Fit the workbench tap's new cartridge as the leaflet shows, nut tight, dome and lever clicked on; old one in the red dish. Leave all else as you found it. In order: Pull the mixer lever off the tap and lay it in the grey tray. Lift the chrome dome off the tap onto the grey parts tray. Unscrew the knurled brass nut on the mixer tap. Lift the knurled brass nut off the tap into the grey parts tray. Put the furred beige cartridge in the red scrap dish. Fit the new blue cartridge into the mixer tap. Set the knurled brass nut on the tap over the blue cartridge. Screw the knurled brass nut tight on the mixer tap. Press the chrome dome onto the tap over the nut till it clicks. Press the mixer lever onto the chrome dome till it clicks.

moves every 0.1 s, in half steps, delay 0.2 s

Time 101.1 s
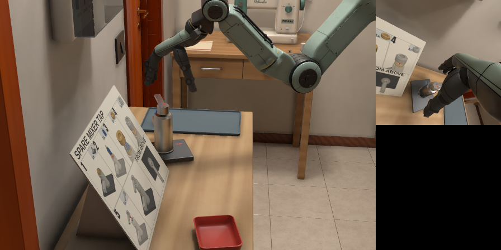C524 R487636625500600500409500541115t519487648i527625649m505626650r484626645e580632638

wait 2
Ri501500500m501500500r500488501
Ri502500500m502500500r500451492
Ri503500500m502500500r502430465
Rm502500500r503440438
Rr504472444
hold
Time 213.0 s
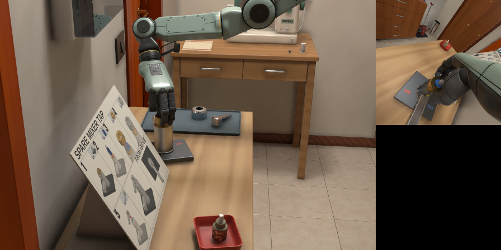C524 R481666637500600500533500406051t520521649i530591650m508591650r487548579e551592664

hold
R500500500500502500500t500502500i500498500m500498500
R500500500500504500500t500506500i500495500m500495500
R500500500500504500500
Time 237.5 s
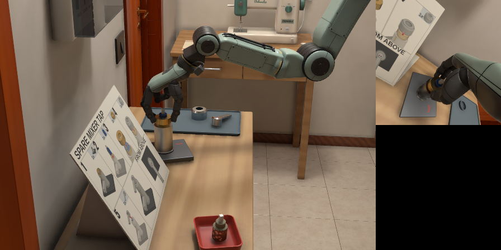C524 R481667637500600499401500514040t518526649i531585650m508585649r487551567e594629655

R500498500502528498500t507538488
R500498500502518500500
hold
hold
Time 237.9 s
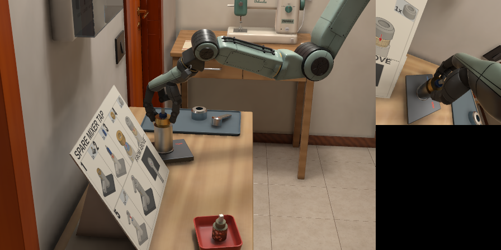C524 R481667637500600500410500544040t517526649i532585650m508585649r487551567e591627651

R500498500500520498500
R500498500500536498500t509538488
R500498500500538500500
R500498500500534500500
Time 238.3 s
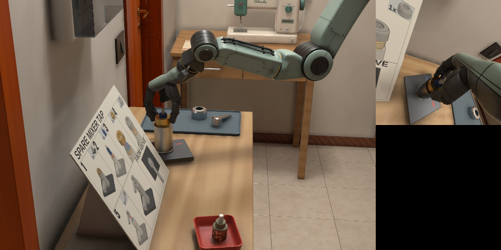C524 R481667637500600500414500551040t518526649i532585650m509585649r487551567e590627650

R500498500500528500500
R500498500502520500500
Rt513538488m498482494
R502498502500504500500
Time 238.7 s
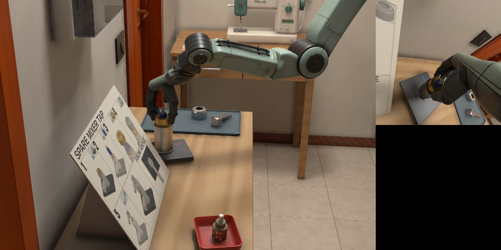C524 R481667636500600500429500571039t515527648i532584650m509586649r487551567e586624646

hold
hold
R500498502500510498500t514538487m500483494
R500498502500518500500
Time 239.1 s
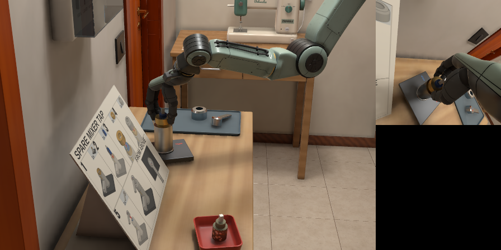C524 R481667636499600500432500573039t515527648i532584650m507585649r487551567e585623646

R502498502500518500500
R502498502500514500500
hold
hold
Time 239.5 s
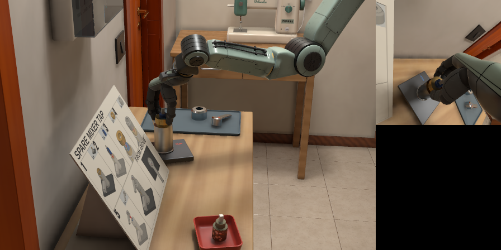C524 R481667636500600500438500579039t519527649i532584650m508586649r487551567e583622644

R502500502t508529492i497485496m500487496
Rt503510498i499495499m500495499
Rt500499500i500501500m499500500
R502498502500504498500m500501500
Ri500501500
R500492500t500501500i500501500m500501500
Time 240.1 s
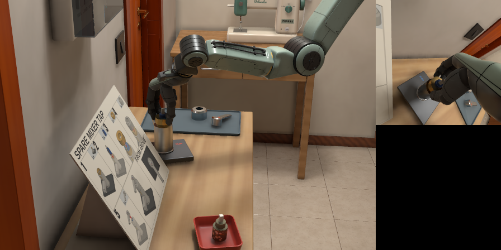C524 R481667636499600500440500580041t519525649i533584650m508586650r487551567e583621644

R500470500t500499500i500503500m500503500
R502444502t501494500i499507500m500506500r500499504
R506424513500498500500t501491500i499509500m500510500r500499506
R512422528500494500500t500490500i499510500m500511500r500499507
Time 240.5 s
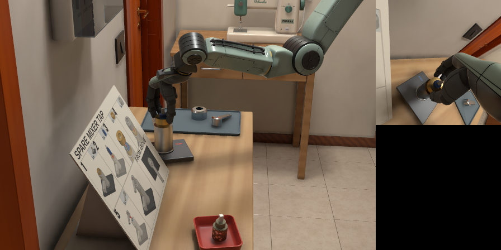C524 R481665637500600500441500581044t519524649i533586650m508587650r487551567e582621644

R521456556500482500500t500493500i499508500m500509500r500499507
R533496583500472498500m500504500r500499506
R539520596500468498500m501500500r500499505
R538526600500470500500
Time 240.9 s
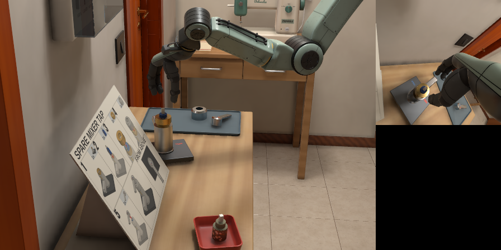C524 R483650643499600500436500577066t519514649i531598650m508600650r487550575e584622647

R538528598500470500500m500499500
R539528596500470500500
R539530596500470500500
R538528598500470500500
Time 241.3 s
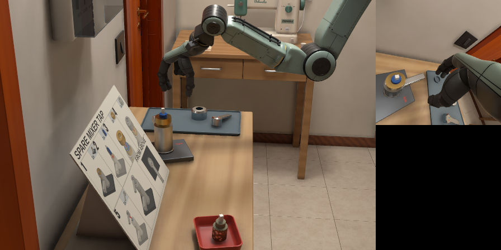C524 R492654665500600500419500559069t520512649i531600650m508600650r487549580e597631659

R538528598500470502500
R536528597500470502500
R537530595502470500500
R535534591502472500500
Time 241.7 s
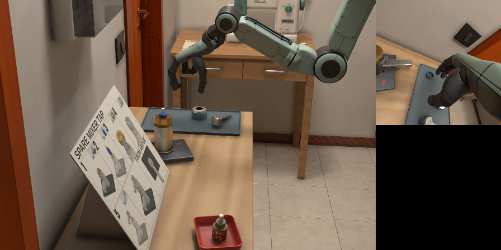C524 R500661686500600499408500538069t520512649i531600650m508600650r487549580e609635668

R527556567500480500500
R517574541500488500500
R509568520
R501550504
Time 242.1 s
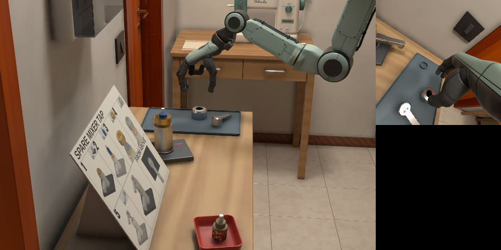C524 R508670705500600499402500518069t520512649i531600650m508600650r487549580e615636673

R500528498
hold
hold
hold
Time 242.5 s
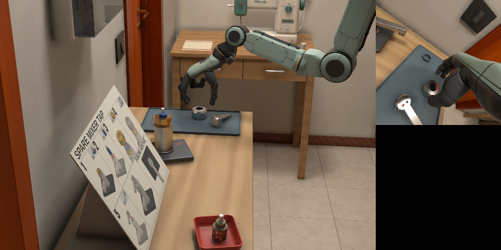C524 R509681708500600499401500516069t520512649i531600650m508600650r487549580e617637673

R498522500t500503500i500497500m500497500
R498542500t500504500i500498500m500498500
R500548500t501516499i499493500m500493499r500500497
R500540500t500501500i500498500m500498500r500499500
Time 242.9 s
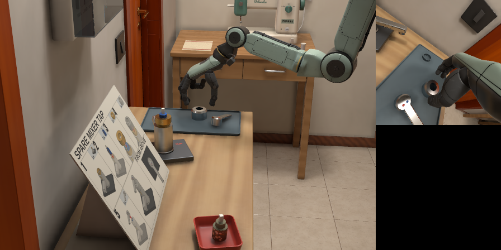C524 R509683708500600500401500516068t520512649i531600650m508600650r487549580e617637673

R500522500t500506499i500495499m500495499r500499500
R500506500t499494500i500501500m500502501r500500502
hold
hold
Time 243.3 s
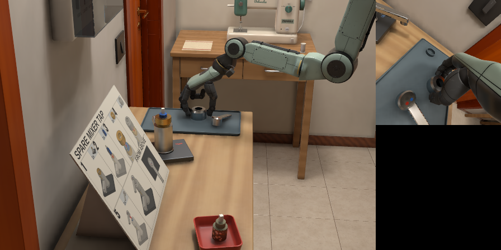C524 R509692708500600500401500516056t520520649i531595650m508595649r487548579e618637672

Rt500504500i500496500m500496500
Rt500509500i500492500m500492500
Rt500512500i500489500m500489500
Rt500502500i500499500m500498500
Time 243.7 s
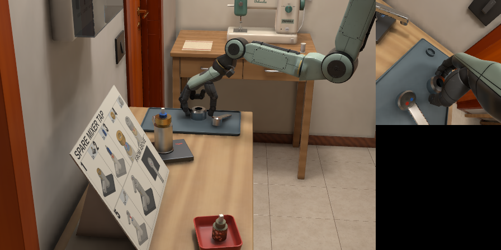C524 R509692708500600500401500516059t519517649i530595650m508596650r487549580e618637672

Rt501515497i499494498m500494497r500500497
Rt503530493i499488497m500488495r500500496
Rt503536490i499483496m500483494
Rr500500496
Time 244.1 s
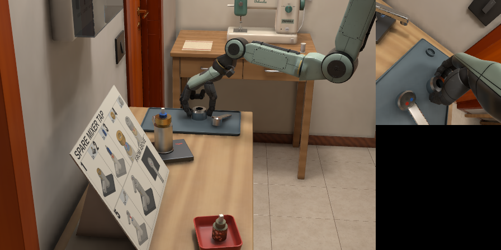C524 R509692708500600500401500516050t519522649i530590650m508591650r487549579e618637672

Rt503536490i498481496m499481495
Rr500500497
Rr500501497
hold
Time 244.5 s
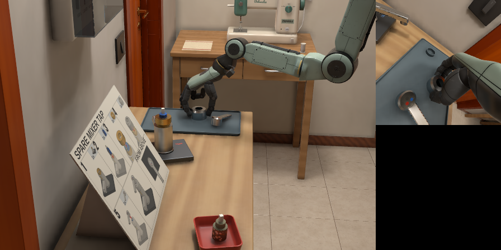C524 R509692708500600500401500516047t519524648i531589650m508591649r487549574e618637672

Rt504537489r500501497
R500484500
R500458500r500501497
R499430496
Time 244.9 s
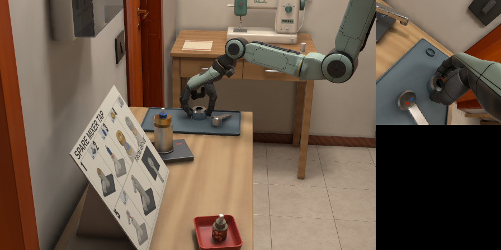C524 R509692708500600500401500516047t519523649i531589650m508590650r487550571e618637672

R496410489
R487410469r500501499
R475426441500500498500
R469444418
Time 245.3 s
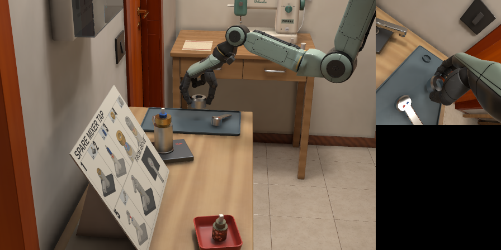C524 R508677707499600500401499517047t519524649i531589650m508590650r487551568e617637673

R465456407
R463464405
R463466405
R461464404
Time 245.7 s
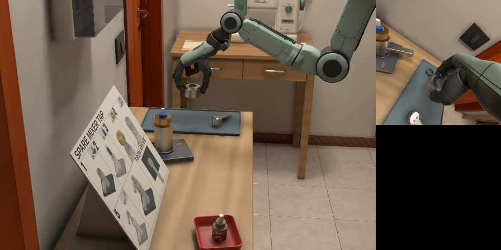C524 R502664690500600501401500517047t519524649i531589650m508590650r487552568e611636670

R463466405
R463466405
R463464405
R463464405
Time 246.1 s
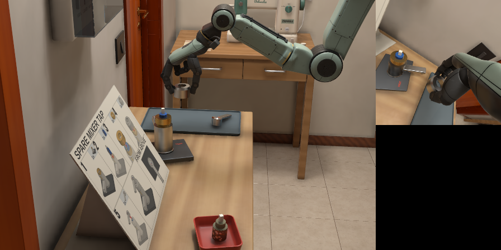C524 R494656669500600501401500517047t519524649i531589650m508590650r487552568e603633665

R463466405
R466482413
R471512428
R482536452
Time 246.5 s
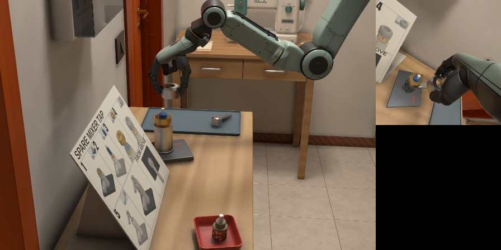C524 R485649648500600501401500517047t519524649i531589650m508590650r487552568e592629658

R493544481
R500536498
hold
hold
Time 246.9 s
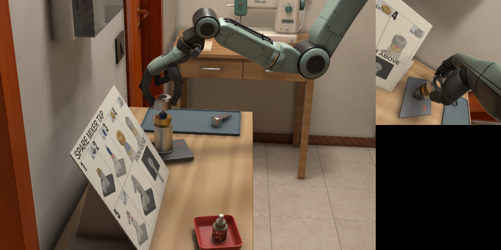C524 R481653636501600501401500517047t519524649i531589650m508590650r487552568e590627653

R500500502
hold
hold
hold
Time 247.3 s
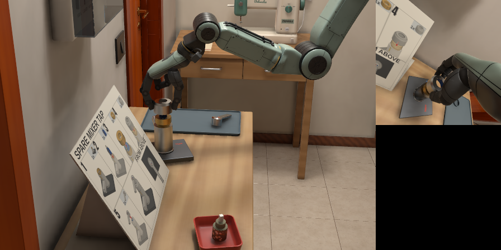C524 R481657636500600500401500517047t519524649i531589650m508590650r487552568e591628654

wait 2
R500514500
R500526500
R502526500
R500522500
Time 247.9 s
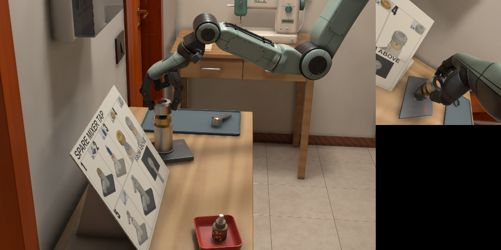C524 R481657637500600500401500517047t519524649i531589650m508590650r487552568e591628654

R500522500
R500520500
R500520500
R500520500
